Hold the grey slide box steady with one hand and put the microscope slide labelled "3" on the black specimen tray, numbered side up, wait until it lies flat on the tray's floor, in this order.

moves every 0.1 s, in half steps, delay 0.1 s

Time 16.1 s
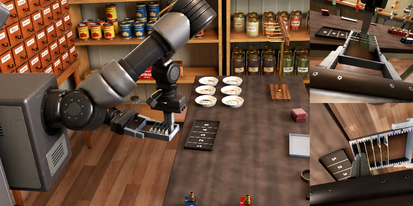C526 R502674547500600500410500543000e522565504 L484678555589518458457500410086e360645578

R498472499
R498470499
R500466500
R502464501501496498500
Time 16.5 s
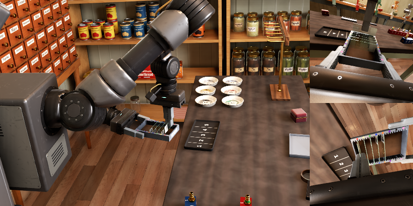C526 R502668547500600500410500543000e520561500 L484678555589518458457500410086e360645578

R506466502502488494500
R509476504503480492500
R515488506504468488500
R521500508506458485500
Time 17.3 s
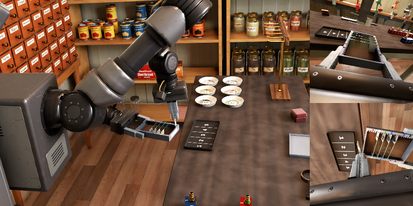C526 R508665549514599510401514503000e518557498 L484678555589518458457500410086e360645578

R526514512510446480500
R526512512510446480500
R524512511511446478500
R526512512511446478500
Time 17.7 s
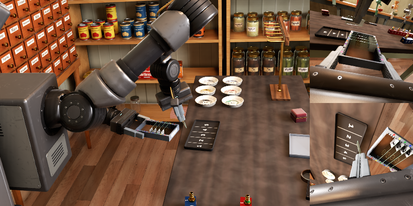C526 R513667551521595522409527469000e522561496 L484678555589518458457500410086e360645578

R524512511510446480500
R523512512510446480500
R523512512510446480500
R523512509510446480500
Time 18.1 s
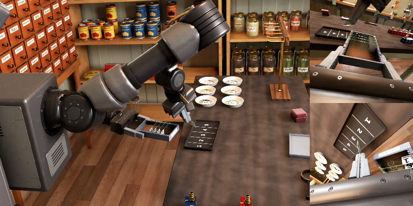C526 R518670553523590536430541442000e528568488 L484678555589518458457500410086e360645578

R524512511510448480500
R524514511510450480500
R526518512509454482500
R528524513506462485500
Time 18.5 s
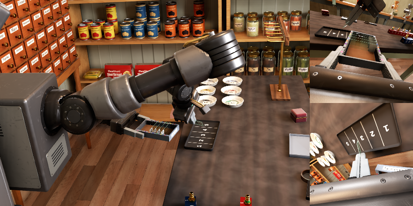C526 R524673556519584551463554425000e537588471 L484678555589518458457500410086e360645578

R531530513503474490500
R532532511503484492500 L500498500498500499500
R528530509
R524524505
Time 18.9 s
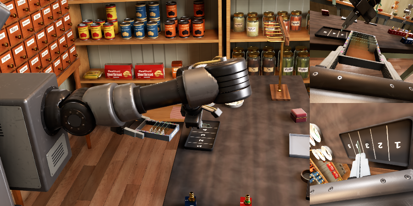C526 R529678558517582555476557422000e539597467 L484678555589518458457500410086e360646578

R515514503500500500500
L497500500
R500500500 L497500500
hold
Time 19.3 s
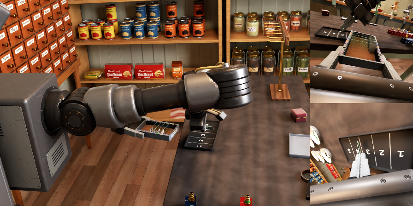C526 R532681558517582555476557422000e540601466 L484678555589518458457500410086e360646578

hold
hold
R497504500500498500500
R497508500
R497516500500496500500
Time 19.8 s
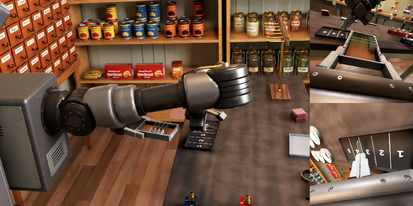C526 R532681558517582555476557422000e540600466 L484678555589518458457500410086e360646578

R499518502
R499520502
R499516502500500500510
R500510500500500500509
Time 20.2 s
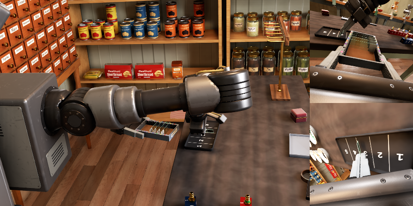C526 R531684558516582555478557421000e540604466 L484678555589518458457500410086e360646578

hold
hold
hold
R497498498
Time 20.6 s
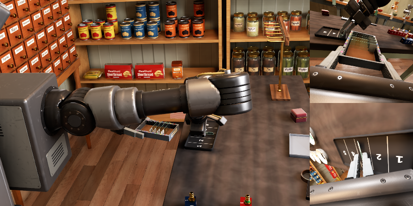C526 R532686558516582555478557421008e541605466 L484678555589517458457500410086e360646578

R496498495
R497498490
R497498488
R498498486
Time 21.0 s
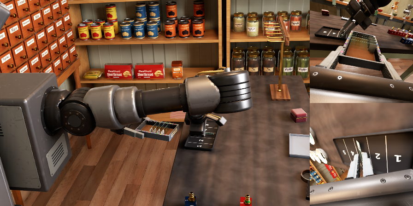C526 R531686558515582555478557421008e540603465 L484678555589517458457500410086e360646578

R496498485
R495496484
R493490480
R493478475
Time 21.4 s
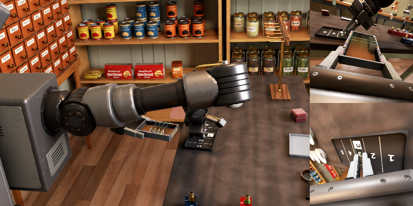C526 R530685555515582555478557421008e539598465 L484678555589517458457500410086e360646578

R492466474
R492456477
R494456481
R497470488
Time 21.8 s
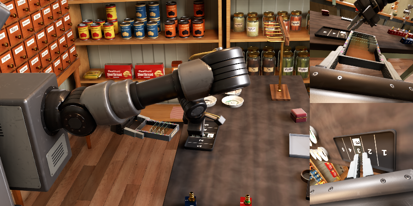C526 R529680550516582555478557421008e537588462 L484678555589517458457500410086e360646578

R498486496
hold
hold
R500500500
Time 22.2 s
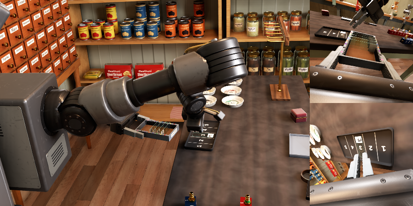C526 R529676549516582555478557421008e535583461 L484678555589517458457500410086e360646578

R494494501497500500540
R484488501493502502540
R469476502485504507540
R450462503476506509540e480438565
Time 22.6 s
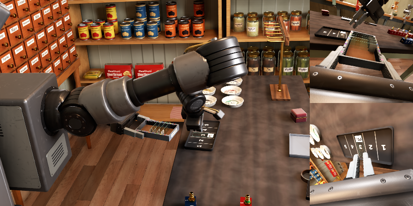C526 R528675549515583554477556420018e535583462 L484678555589518458457500410086e360646578

R429454502466510512540e458398598
R408458504457512515540
R394472506451514519540
R394490506450514518527
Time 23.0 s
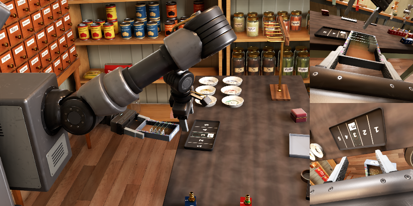C526 R516668549511593535468537413075e528566479 L484678555589518458457500410086e360646578

R406504503455512517500e441466620
R424512501463510513500e466500594
R448512499476508509500e488516561
R473508500
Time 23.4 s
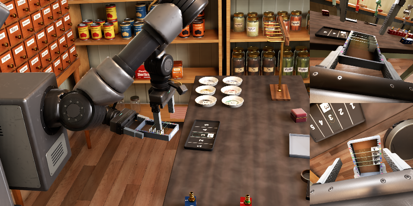C526 R497667551502600505458506409102e516557504 L483678555589517458457500410086e360646578

R491502498496500502500
hold
hold
R500506500e508512499
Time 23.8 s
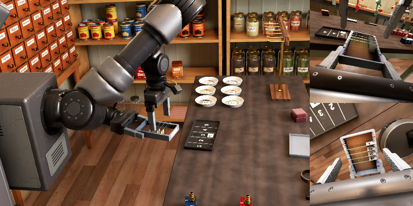C526 R494668550500600500457500410102e515558508 L484678555589517458457500410086e360646578

R500516500e515522503
R500530500500498500500e524534508
R500538500
R498540499
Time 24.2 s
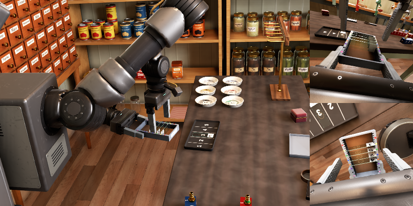C526 R494671551500600500457500410102e518562509 L484678555589517458457500410086e360646578

R498536499
R498522499
hold
R500500500
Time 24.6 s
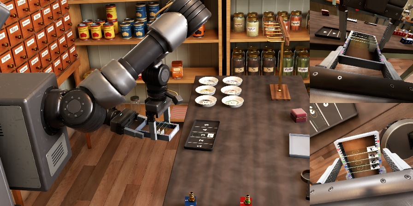C526 R494678550500600499458500409102e519567512 L484678555589517458457500410086e360646578

R500500500500500500477
hold
hold
hold
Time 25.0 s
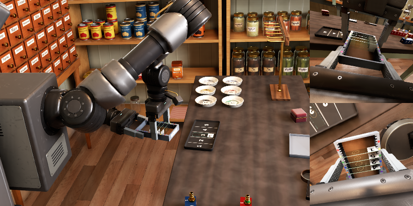C526 R494678550500600500458500409086e519567512 L484678555589518458457500410086e360646578

hold
hold
L500498500500500500524
hold
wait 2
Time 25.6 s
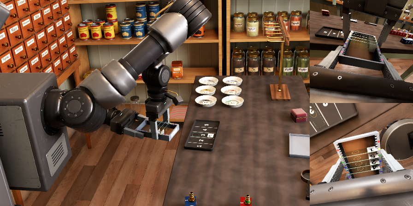C526 R494678550500600500458500409086e520567512 L484678555589518458457500410096e360646578

hold
hold
R504498498
R511498496
R523498489
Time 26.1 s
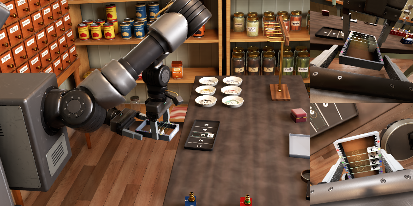C526 R495678550500600500458500409086e520567511 L484678555589517458457500410110e360646578

R539500481
R553500475500502500500
R565498473500506500500
R565498476500516500500
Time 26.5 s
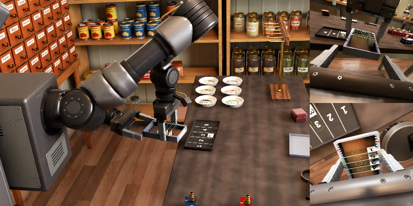C526 R502678547500600500457500410086e523568506 L484678555589518458457500410110e360646578

R563500482500526500500
R558500488500538500500
R555498496501550498500
R553498499500558497500
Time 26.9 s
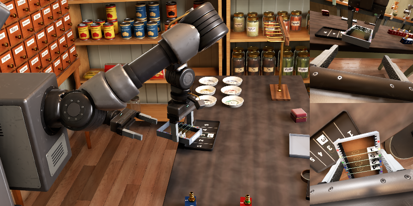C526 R514678543499600500440500420086e528572496 L484678555589518458457500410110e360646578

R552500501498562499500
R550500502500562500500
R550500502500562500500
R552498501501562498500
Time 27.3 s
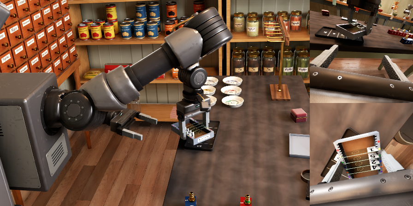C526 R524678543500600500413500450086e530574492 L484678555589518458457500410110e360646578

R552498501501560498500
R550498502500560500500
R549500501500560500500
R550500502500562500500e509520494
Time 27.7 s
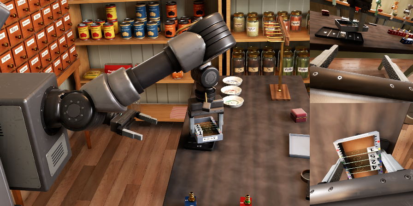C526 R534678543499600500401499489086e532577490 L484678555589518458457500410110e360646578

R550500502500560497500e510522497
R552498501498562499500e508518499
R550498502500562500500e505512504
R550498502500562500500e504512501
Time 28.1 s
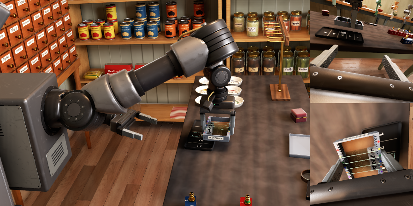C526 R545678544500600500407500536086e534581489 L484677555589518458457500410110e360645578

R549500501501560498500e504512505
R550500500500560497500e502512507
R552498501501560498500
R550498502500562500500
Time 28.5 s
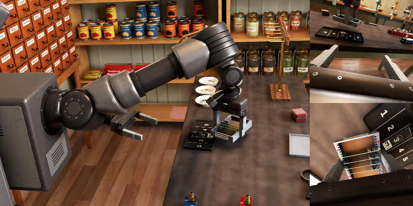C526 R554678544500600500425500566086e535583490 L484678555589518458457500410110e360646578

R550498502500562500500
R550500502500560500500
R550500502501560498500
R546504502501556498500
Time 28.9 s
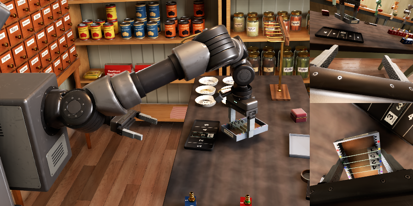C526 R564678544499600500458500591086e535585493 L484678555589518458457500410110e360646578

R540512500498548499500
R529522501498536499500
R519530501500524500500
R510534500501512498500
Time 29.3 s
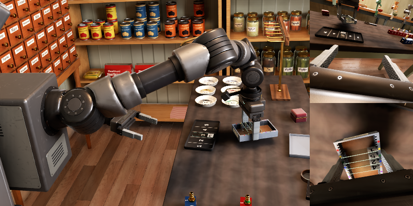C526 R571681544500600499487501599086e535589497 L484678555589518458457500410110e360646578

R504532498
R500526500
R500516500500500500500
R500510500
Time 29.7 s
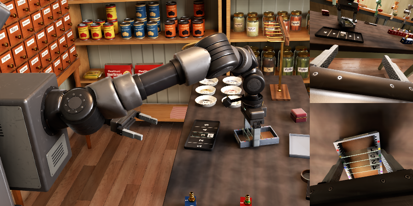C526 R572687544500600500490500599086e536592498 L484678555589518458457500410110e360646578

hold
hold
R498500499500502500516
hold
hold
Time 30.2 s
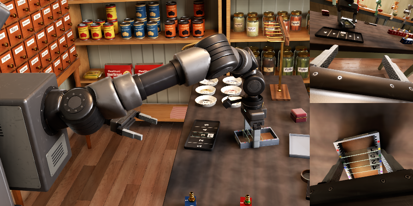C526 R572688544500600500491500600086e536593499 L484678555589518458457500410110e360646578

hold
R500498500
R500488500
R500476500
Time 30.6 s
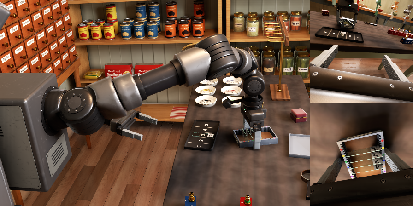C526 R572688544500600500491500600102e536593499 L484678555589518458457500410110e360646578

R499452502
R497432500500500500508
R499406502
R498392499
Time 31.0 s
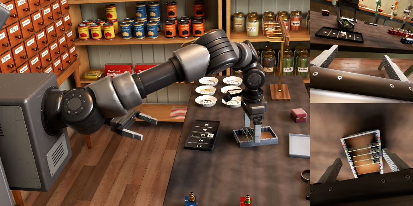C526 R572680544500600500491500600102e535589498 L484678555589518458457500410110e360646578

R500392500
R498412499
R500446500
R500478500
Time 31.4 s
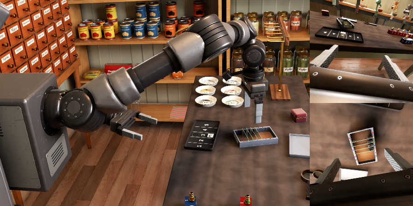C526 R572661544500600500491500600110e531579497 L484677555589517458457500410110e360646578

hold
hold
hold
hold
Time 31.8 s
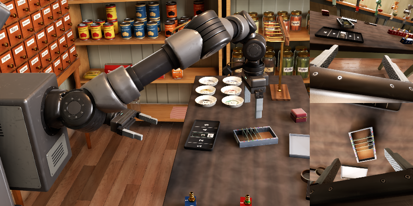C526 R572658544500600500491500600110e530577498 L484678555589518458457500410110e360646578

hold
hold
hold
hold
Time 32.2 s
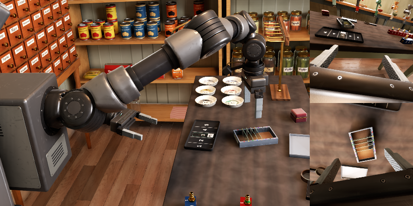C526 R572658544500600500491500600110e530577498 L484678555589518458457500410110e360646578

hold
hold
hold
hold
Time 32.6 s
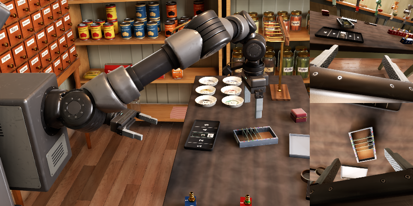C526 R572658544500600500491500600110e530577498 L484678555589518458457500410110e360646578

done
